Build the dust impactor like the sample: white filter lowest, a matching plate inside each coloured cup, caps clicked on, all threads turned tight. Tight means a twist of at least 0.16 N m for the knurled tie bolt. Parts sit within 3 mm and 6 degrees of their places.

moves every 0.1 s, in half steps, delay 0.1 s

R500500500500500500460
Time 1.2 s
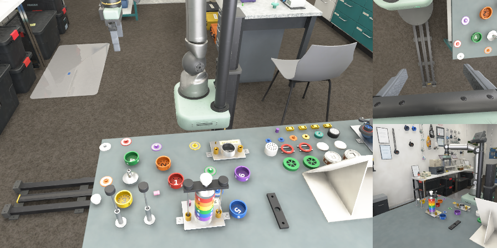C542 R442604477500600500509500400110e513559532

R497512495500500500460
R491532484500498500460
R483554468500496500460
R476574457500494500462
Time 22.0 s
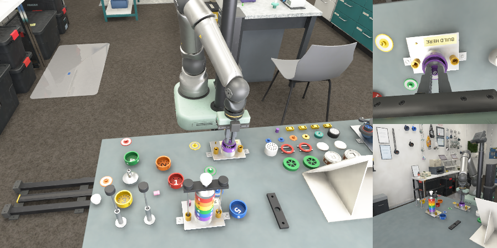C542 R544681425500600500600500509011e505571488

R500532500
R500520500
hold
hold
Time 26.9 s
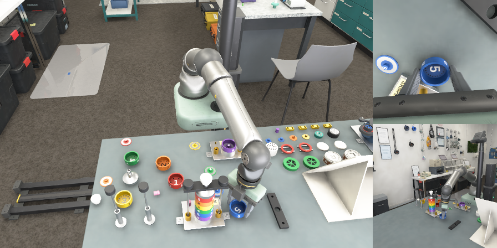C542 R544690362490599490571500430055e521608451

R498458541
R498464568e480428546
R501472589e478420561
R500476599
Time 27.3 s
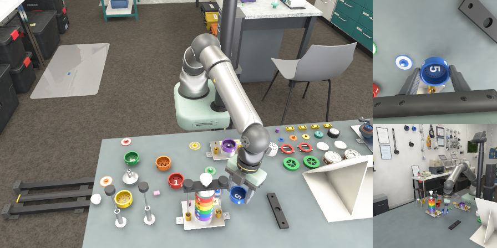C542 R544682373490599489571499430055e517593461

R500478602
R498478601
R500478599
R501478600
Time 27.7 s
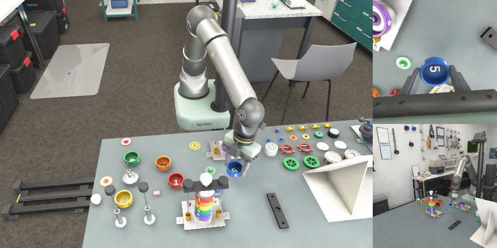C542 R544677396490599489571499430055e515577478

R500480599
R500486596
R501494589
R499506564
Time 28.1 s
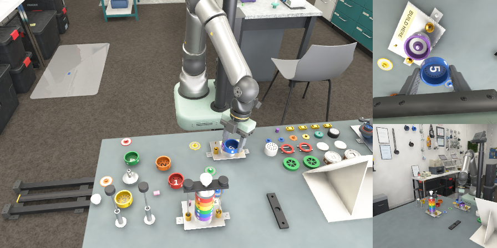C542 R544674418490599489571499430055e515568495

R500516535
R501514514
hold
hold
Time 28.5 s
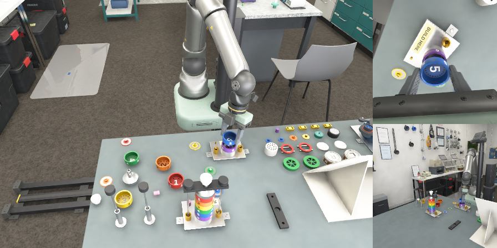C542 R544676425490599490571500430055e516567497

hold
hold
R500512500
R500522500
R501522499
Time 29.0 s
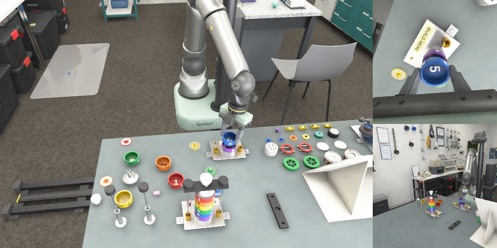C542 R544678425490599490571500430055e516567496

R500518500
R500512500
hold
hold
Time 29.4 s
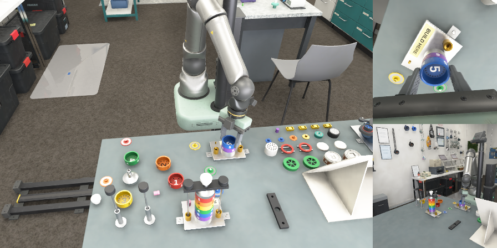C542 R544681425490599490571500430055e516568494

R500500500500500500513
hold
hold
hold
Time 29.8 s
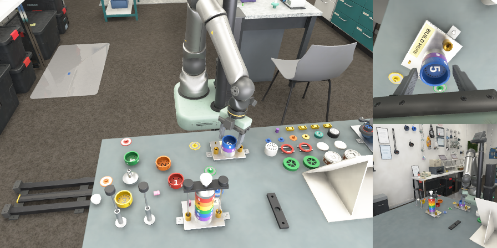C542 R544681425490599490571500430068e516568494

R500488500
R500466500
R498454493
R493456481
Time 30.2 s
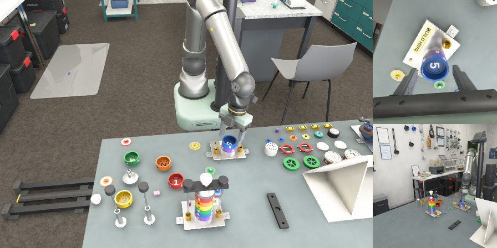C542 R544675424490599490571500430068e515566498

R490470469501498501462
R488488468503496500500
R488500465503488497500
R488502465503478497500
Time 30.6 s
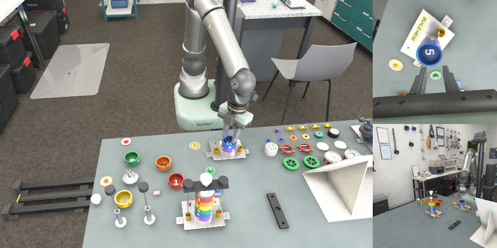C542 R541671417491599491574500433030e514568494

R487508461503470497500
R483514450504466496500
R478518437507466495500
R476522428505466497500
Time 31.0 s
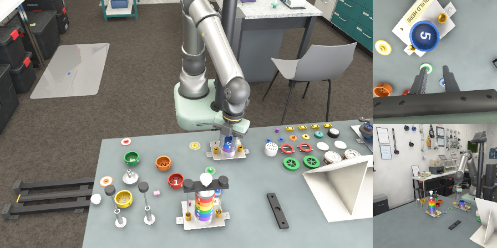C542 R537674406496600493589500454030e509573484

R476524428505464497500
R476522430507464498500
R478520440507466498500
R486518455504470498500
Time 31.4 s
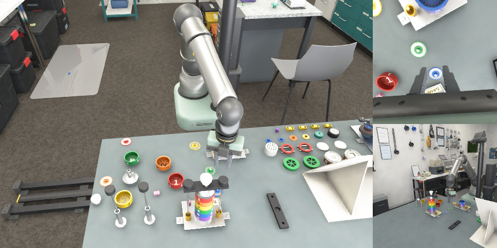C542 R532679391500600498598500479030e504584470

R488516465503476500500
R490518467503486500500
R491524471500494500500
R492532476
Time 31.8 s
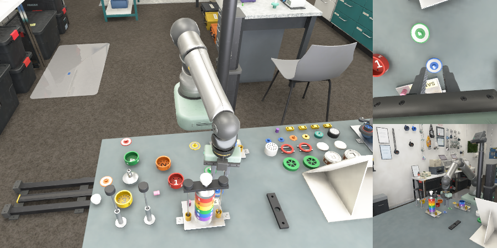C542 R530683384500600500600500492030e502591463

R495526485
R497514492
R500500497500500500500
hold
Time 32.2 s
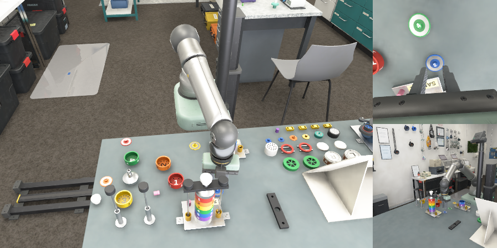C542 R529686381500600500600500492030e502594461

hold
R500518503
R499538501
R500542500
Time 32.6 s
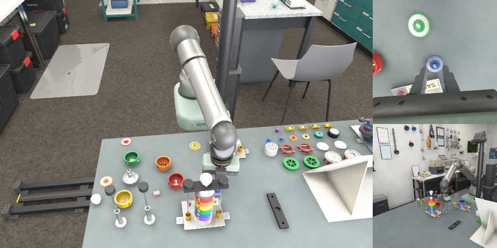C542 R529691381500600500600500492030e502595460

R500534500
R500520500
R500508500
hold
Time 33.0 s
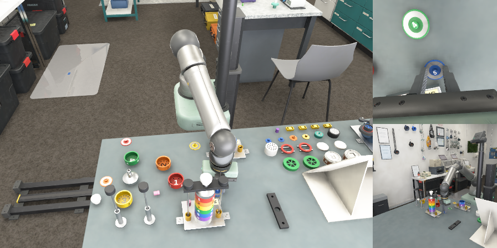C542 R529695381500600500600500492030e502597458

hold
R500500500500500500478
hold
hold
hold
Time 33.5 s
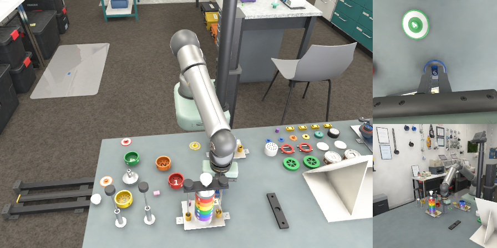C542 R529696381500600500600500492010e502597458

R500494500
R500482500
R502466507
R507452519
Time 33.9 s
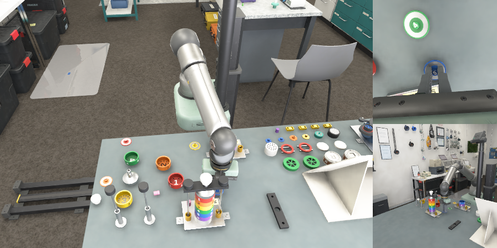C542 R529692382500600500600500492010e502595460

R513442539
R522438563
R527442581
R530448589
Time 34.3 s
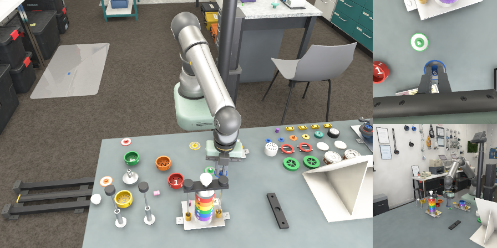C542 R534678395500600500600500492010e503583472

R532456590
R530460592
R529470590
R529486585
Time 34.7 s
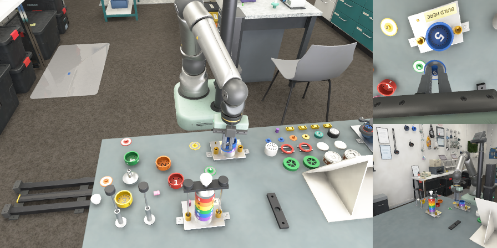C542 R540670415500600499600500492010e506571489

R523506564
R513524536
R505526515
hold
